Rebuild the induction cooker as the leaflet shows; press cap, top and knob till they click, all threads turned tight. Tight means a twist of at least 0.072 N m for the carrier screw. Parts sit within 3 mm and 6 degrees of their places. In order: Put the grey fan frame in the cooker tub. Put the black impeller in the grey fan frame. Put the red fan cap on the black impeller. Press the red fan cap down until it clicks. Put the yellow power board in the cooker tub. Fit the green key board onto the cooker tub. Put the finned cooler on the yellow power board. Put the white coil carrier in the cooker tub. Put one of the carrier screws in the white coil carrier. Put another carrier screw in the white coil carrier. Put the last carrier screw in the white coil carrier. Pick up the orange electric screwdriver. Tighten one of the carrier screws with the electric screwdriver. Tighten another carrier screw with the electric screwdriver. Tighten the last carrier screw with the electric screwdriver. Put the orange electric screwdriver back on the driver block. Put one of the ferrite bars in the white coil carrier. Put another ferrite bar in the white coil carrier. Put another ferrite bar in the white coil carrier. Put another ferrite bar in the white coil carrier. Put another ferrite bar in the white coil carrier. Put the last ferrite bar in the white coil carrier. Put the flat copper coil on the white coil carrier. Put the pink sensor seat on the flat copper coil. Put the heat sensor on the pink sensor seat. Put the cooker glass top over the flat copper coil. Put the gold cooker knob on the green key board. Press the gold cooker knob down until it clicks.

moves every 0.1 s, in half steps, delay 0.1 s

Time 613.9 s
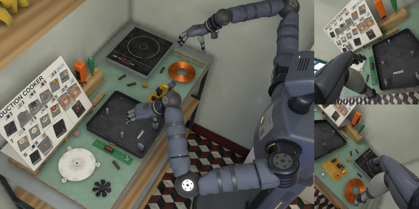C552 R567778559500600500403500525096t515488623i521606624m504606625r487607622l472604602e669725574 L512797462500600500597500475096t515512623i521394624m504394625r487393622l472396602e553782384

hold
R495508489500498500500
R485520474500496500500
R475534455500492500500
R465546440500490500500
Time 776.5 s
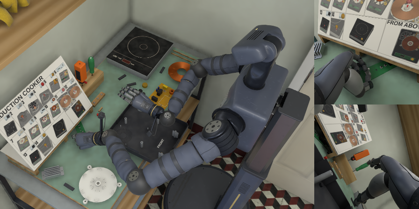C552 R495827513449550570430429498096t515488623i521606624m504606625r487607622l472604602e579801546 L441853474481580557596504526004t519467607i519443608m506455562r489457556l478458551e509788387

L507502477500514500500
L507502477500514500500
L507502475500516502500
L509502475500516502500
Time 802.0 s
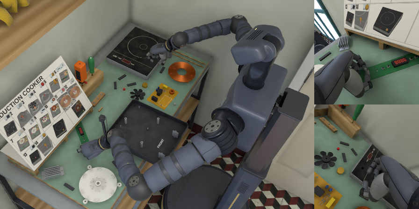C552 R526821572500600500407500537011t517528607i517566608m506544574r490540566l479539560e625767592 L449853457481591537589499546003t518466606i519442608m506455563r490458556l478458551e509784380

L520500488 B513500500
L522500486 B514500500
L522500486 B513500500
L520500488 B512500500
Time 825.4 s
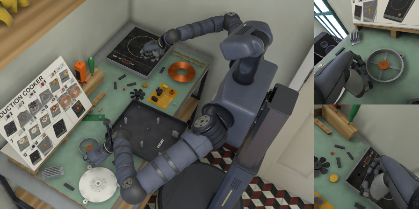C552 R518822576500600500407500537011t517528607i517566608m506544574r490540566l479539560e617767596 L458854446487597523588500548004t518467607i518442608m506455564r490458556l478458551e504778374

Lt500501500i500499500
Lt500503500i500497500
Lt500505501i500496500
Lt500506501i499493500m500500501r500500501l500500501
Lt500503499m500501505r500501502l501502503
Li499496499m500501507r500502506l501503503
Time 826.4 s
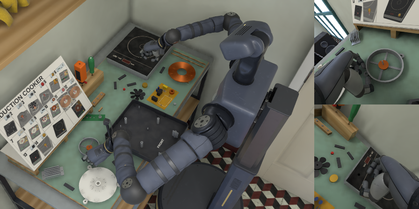C552 R518822576500600500407500537011t517528607i517566608m506544574r490540566l479539560e617767596 L458854446487597523588500548013t518473606i517433608m506457572r490459561l479462556e504779375

L499450506498506500500r500500502
L500434520494520499500r500500502
L498434534490534499500r500500502
L498454550486550500500r500500502e485476508
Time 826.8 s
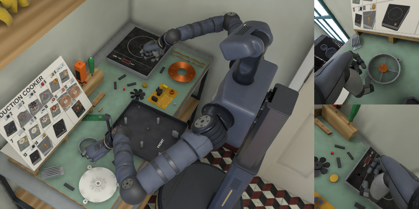C552 R518822576500600500407500537011t517528607i517566608m506544574r490540566l479539560e617767596 L458845448489597522591501543013t518473606i517433608m506457574r490459564l478461559e504775373

L499478560484560500500e482484518
L499494564484564500500e481490524
L499498564484564500500
L501498564484564502500
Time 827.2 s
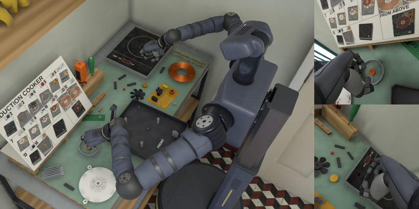C552 R518822576500600500407500537011t517528607i517566608m506544574r490540566l479539560e617767596 L458839460496599513600503503013t518473606i517433608m506457574r490459566l478461560e500771377

L503500565483564504500
L501500564485564506500
L501500563485566506500
L503500563487566509500e479486538
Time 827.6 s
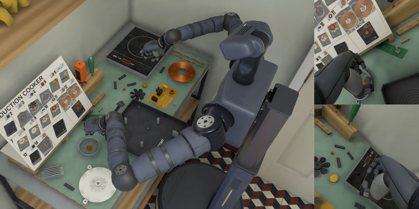C552 R518822576500600500407500537011t517528607i517566608m506544574r490540566l479539560e617767596 L458839471498600503592503462013t518473606i517433608m506457574r490459566l479461560e496771384

L503498563490564513500e479482542
L503498563490564515500e481484542
L503498563490564515500
L503500561492564513500
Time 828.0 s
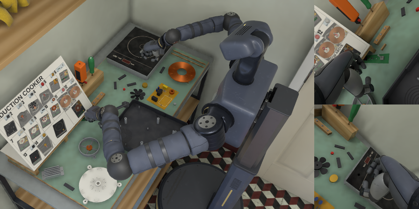C552 R518822576500600500407500537011t517528607i517566608m506544574r490540566l479539560e617767596 L458838485490599496564503423013t518473606i517433608m506457574r490459566l479461560e492768393

L503502559492562513500
L502510553492556513500
L501520540495544511500
L501530522497526508500
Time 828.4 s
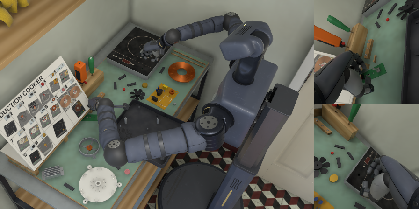C552 R518822576500600500407500537011t517528607i517566608m506544574r490540566l479539560e617767596 L458839499478597497518501402013t518473606i517433608m506457574r490459566l479461560e488764404

L501532508500512504500e500508516
L500520500
L500506500
hold
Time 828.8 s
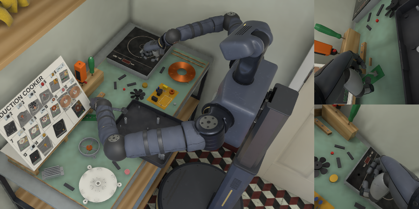C552 R518822576500600500407500537011t517528607i517566608m506544574r490540566l479539560e617767596 L458845502474596499505500400013t518473606i517433608m506457574r490459566l479461560e488765408

hold
L504510500
L506522499498500498500
L504528498
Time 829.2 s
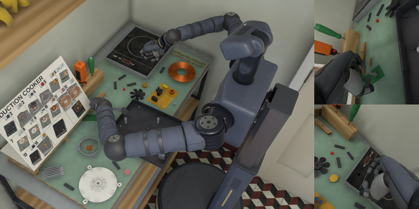C552 R518822576500600500407500537011t517528607i517566608m506544574r490540566l479539560e617767596 L458845502474596499506500400013t518473606i517433608m506457574r490459566l479461560e488766409

L500528500500500500500
L500528500
L500524500
L500514500
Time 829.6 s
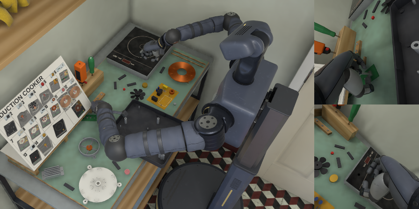C552 R518822576500600500407500537011t517528607i517566608m506544574r490540566l479539560e617767596 L459851502475597498506500400013t518473606i517433608m506457574r490459566l479461560e488769410

hold
Li500500501
Lt500496501i500503501
Lt500495500i501504500
